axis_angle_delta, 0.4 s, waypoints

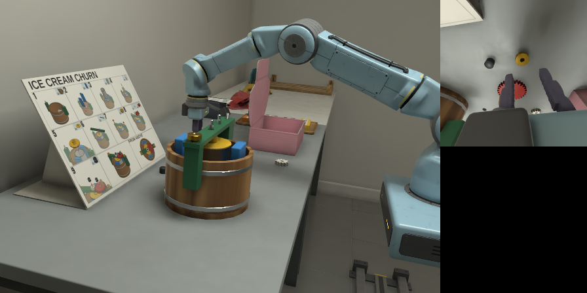R 730 -138 72, 0 0 -100, 10 -100 0, 40. Base. Camera 320 1040 407, 26 -92 -28, -95 -29 7

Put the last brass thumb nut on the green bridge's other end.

position: 0.1 -0.3 -5.8; rotation: -0.05 -0.06 1.00 3.0
base: 0.0 0.0 0.0
